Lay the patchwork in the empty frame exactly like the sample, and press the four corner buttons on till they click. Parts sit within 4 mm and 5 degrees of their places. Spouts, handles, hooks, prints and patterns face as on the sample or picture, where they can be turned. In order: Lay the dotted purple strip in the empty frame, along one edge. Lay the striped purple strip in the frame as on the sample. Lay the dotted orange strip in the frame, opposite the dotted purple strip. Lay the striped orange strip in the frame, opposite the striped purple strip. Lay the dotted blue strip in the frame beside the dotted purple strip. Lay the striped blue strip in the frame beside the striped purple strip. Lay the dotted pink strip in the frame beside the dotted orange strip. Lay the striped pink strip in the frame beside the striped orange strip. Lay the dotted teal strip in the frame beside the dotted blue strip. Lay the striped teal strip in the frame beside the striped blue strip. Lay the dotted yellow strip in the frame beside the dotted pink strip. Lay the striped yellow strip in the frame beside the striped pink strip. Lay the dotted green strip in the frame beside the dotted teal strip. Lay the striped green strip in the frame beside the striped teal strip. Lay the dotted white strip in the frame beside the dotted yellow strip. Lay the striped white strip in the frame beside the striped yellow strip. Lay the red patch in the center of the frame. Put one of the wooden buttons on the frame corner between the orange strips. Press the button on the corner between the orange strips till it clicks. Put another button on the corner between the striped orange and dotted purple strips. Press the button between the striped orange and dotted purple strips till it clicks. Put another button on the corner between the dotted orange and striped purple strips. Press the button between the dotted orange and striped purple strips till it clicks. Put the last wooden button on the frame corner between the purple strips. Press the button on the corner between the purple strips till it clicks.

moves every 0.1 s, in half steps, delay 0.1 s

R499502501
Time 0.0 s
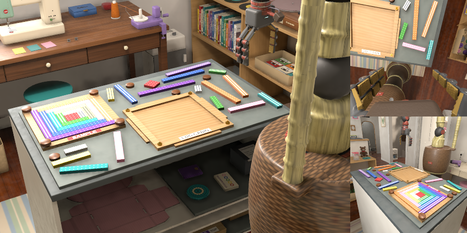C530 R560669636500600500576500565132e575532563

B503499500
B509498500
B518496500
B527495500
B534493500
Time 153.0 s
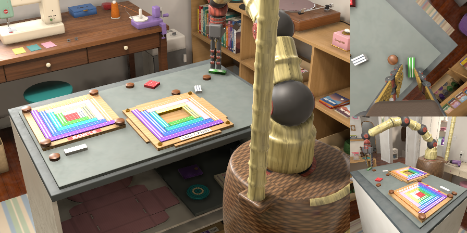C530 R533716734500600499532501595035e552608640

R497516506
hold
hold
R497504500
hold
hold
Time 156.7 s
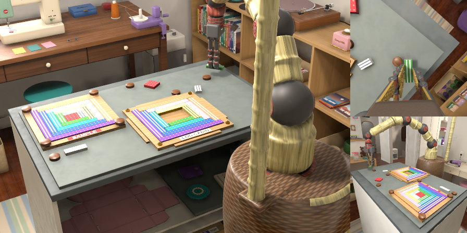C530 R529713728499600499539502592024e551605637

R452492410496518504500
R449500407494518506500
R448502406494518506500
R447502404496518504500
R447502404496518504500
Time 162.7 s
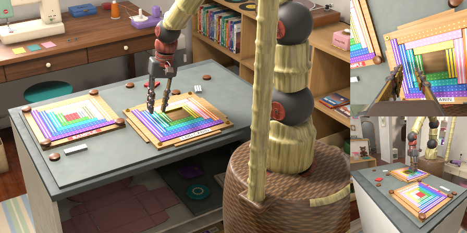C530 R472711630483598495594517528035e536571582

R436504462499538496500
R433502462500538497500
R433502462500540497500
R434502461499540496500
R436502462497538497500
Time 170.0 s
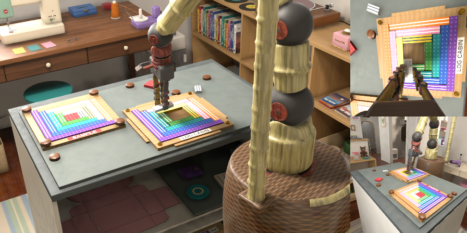C530 R481711639498599517548516414024e535571578

R543522533
R526528522506500500500
R511526512507500502500
R503516506
hold
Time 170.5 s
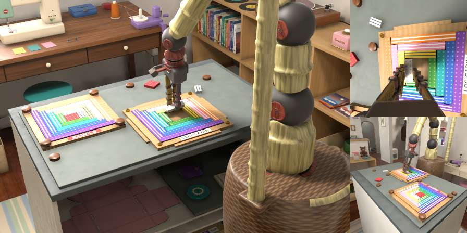C530 R489716645498597522548521415024e538571581

R499504501
R499504501
hold
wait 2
R499508501
R499514501501500501500
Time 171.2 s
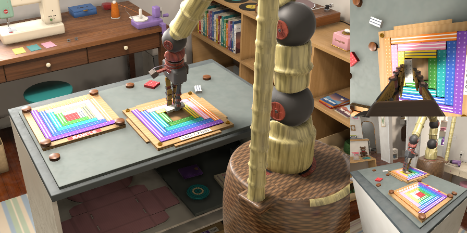C530 R489716645498597522548521415024e538571581

R497514500
R496512499
R497514500496500504500
R501520504494500508500
R503518509494500511500
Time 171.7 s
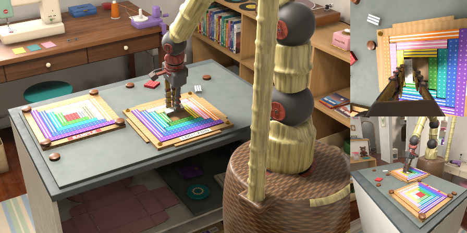C530 R488718645496597522548521415024e537572582

R501512510496500510500
R500506508
hold
hold
hold
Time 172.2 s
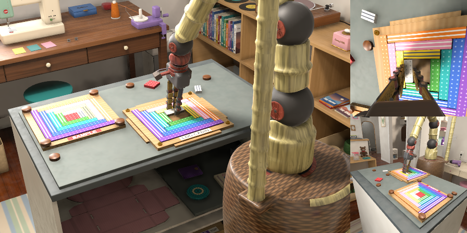C530 R489721646490598519547521414024e538573585

R499504501499500501511
hold
hold
hold
hold
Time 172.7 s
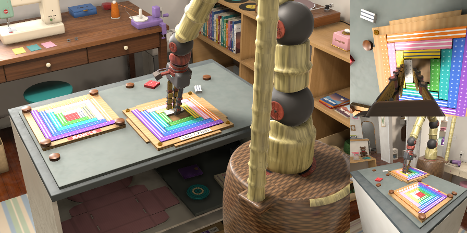C530 R489721646489598519547521414025e538573585

hold
hold
hold
R500492503
R503470506500498500500
R505456514499492499500
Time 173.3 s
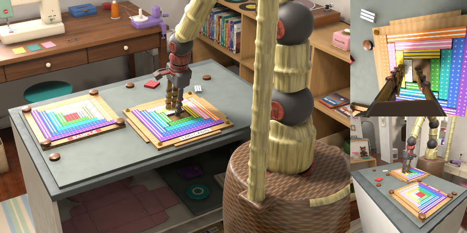C530 R489720646489598518547521414035e539573584

R509458524497484497500
R513472537496474496500
R519488548494468497500
R523502556493464496500
R527506560494464494500
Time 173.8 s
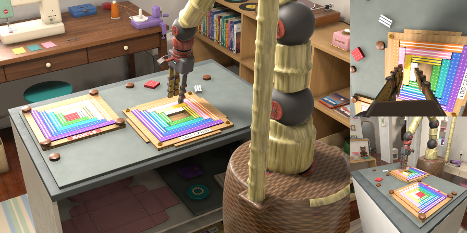C530 R492711653488598514561518423035e543570585

R527504563496464493500
R527502563497464494500
R526502561497462494500
R527504560497462494500
R526504561497464494500
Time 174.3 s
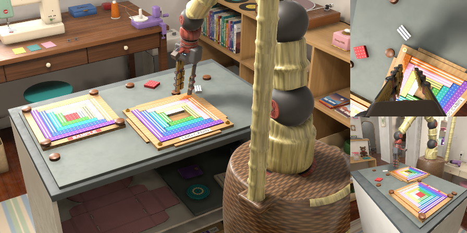C530 R499711669490599506584512447035e543574596

R526504561499464493500
R527504563499464493500
R526504561499464493500
R524506560500464492500
R523510556500464492500
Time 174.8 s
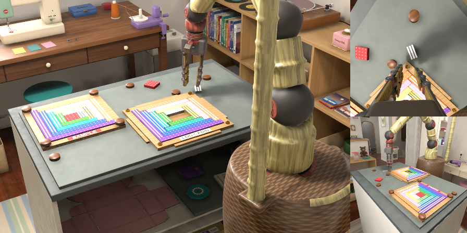C530 R506711684494600500597506477035e543581608

R520520547500466492500
R516528537500470494500
R508530526501478496500
R504528516501488496500
R501522507
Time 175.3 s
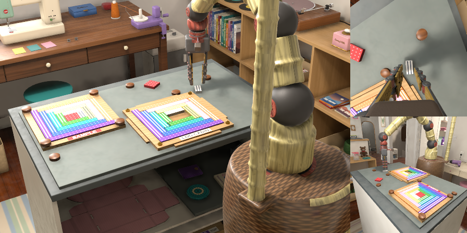C530 R511715695499600499600501505035e542587617

R497512503
hold
hold
hold
hold
hold
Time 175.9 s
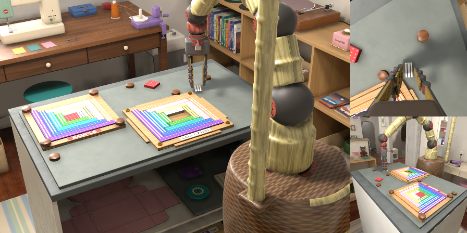C530 R511718696501600500600500506035e542589618

hold
hold
hold
R497504500
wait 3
R499514501
R499522501
R500526500
R499520501
R499514501
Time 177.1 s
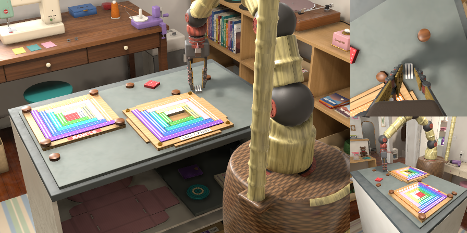C530 R511721696501600500600499506035e541591620

hold
hold
R499502501501500501484
Re501492504
hold
